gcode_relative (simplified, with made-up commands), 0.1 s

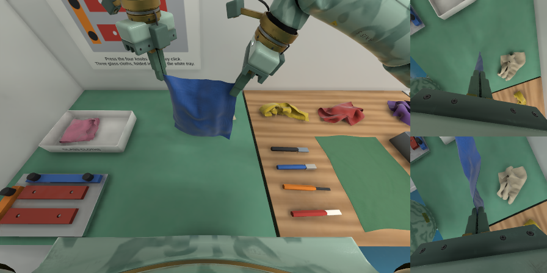R 469 -78 1069, 8 34 -94, 97 -25 -1, 2. L 520 119 1082, 0 0 -100, 78 -62 0, 2. Base. Head 0 55. Camera 169 0 1289, 57 0 -82, 0 -100 0

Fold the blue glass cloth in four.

T1 G91 G1 X1.3 Y1.4 Z-0.8 A0.0 B0.0 C0.0 S2.9
T2 G91 G1 X1.1 Y1.4 Z-0.6 A0.0 B0.0 C0.0 S5.7
